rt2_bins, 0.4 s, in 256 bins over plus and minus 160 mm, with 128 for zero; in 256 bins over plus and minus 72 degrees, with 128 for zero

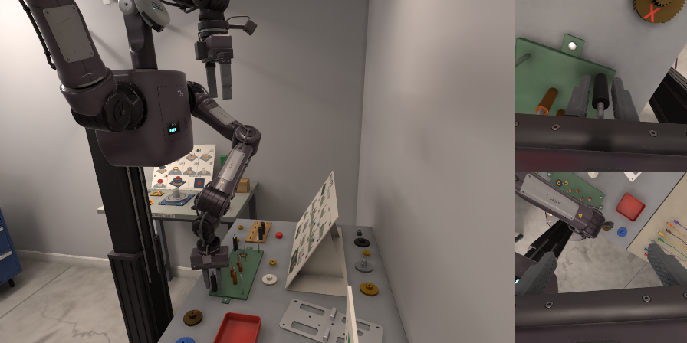R 334 -140 605, 0 1 -100, 59 -81 -1, 110. L 254 -129 37, 0 1 -100, -97 -26 0, 25. Base. Camera 579 -795 622, -23 93 -30, 97 22 -5

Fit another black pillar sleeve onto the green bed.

0 128 128 128 128 128 128 0 128 128 141 128 128 128 197 128 128 128
